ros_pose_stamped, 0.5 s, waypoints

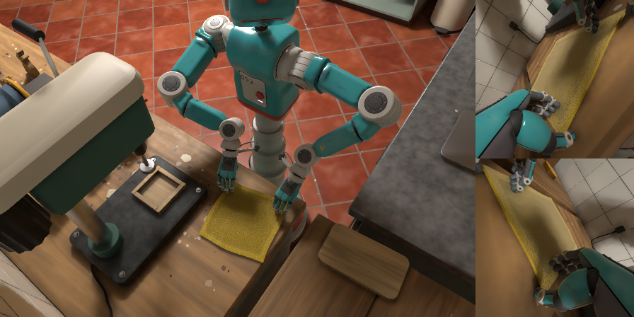R 326 98 12, 8 3 -100, 90 43 9, 32, tips 10 10 82, 14 52 83, 3 52 83, -8 52 80, -19 53 72. L 298 246 11, 8 0 -100, -99 7 -8, 33, tips 10 -9 82, 14 -52 83, 3 -52 82, -8 -52 80, -19 -53 72. Camera 711 479 900, -43 -39 -82, -60 80 -7
right_pose: {position: {x: 0.3263, y: 0.0976, z: 0.0115}, orientation: {x: 0.531, y: 0.846, z: 0.035, w: 0.026}}
right_gripper: {position: 0.0321}
right_thumb: {thumb_x: 0.0097, thumb_y: 0.0097, thumb_z: 0.0823}
right_index: {index_x: 0.0138, index_y: 0.0518, index_z: 0.0829}
right_middle: {middle_x: 0.0027, middle_y: 0.0516, middle_z: 0.0826}
right_ring: {ring_x: -0.0081, ring_y: 0.0522, ring_z: 0.0803}
right_little: {little_x: -0.0186, little_y: 0.0533, little_z: 0.0720}
left_pose: {position: {x: 0.2978, y: 0.2463, z: 0.0108}, orientation: {x: -0.681, y: 0.732, z: -0.028, w: 0.028}}
left_gripper: {position: 0.0329}
left_thumb: {thumb_x: 0.0097, thumb_y: -0.0090, thumb_z: 0.0818}
left_index: {index_x: 0.0139, index_y: -0.0515, index_z: 0.0826}
left_middle: {middle_x: 0.0028, middle_y: -0.0520, middle_z: 0.0824}
left_ring: {ring_x: -0.0082, ring_y: -0.0521, ring_z: 0.0802}
left_little: {little_x: -0.0186, little_y: -0.0535, little_z: 0.0721}

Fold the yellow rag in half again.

right_pose: {position: {x: 0.3340, y: 0.1010, z: 0.0099}, orientation: {x: 0.532, y: 0.846, z: 0.038, w: 0.022}}
right_gripper: {position: 0.0000}
right_thumb: {thumb_x: 0.0123, thumb_y: 0.0356, thumb_z: 0.0747}
right_index: {index_x: 0.0138, index_y: 0.0367, index_z: 0.0800}
right_middle: {middle_x: 0.0027, middle_y: 0.0432, middle_z: 0.0813}
right_ring: {ring_x: -0.0081, ring_y: 0.0424, ring_z: 0.0803}
right_little: {little_x: -0.0186, little_y: 0.0441, little_z: 0.0720}
left_pose: {position: {x: 0.3051, y: 0.2469, z: 0.0087}, orientation: {x: -0.680, y: 0.731, z: -0.032, w: 0.032}}
left_gripper: {position: 0.0000}
left_thumb: {thumb_x: 0.0124, thumb_y: -0.0352, thumb_z: 0.0752}
left_index: {index_x: 0.0130, index_y: -0.0360, index_z: 0.0796}
left_middle: {middle_x: 0.0028, middle_y: -0.0426, middle_z: 0.0812}
left_ring: {ring_x: -0.0081, ring_y: -0.0428, ring_z: 0.0802}
left_little: {little_x: -0.0177, little_y: -0.0443, little_z: 0.0721}
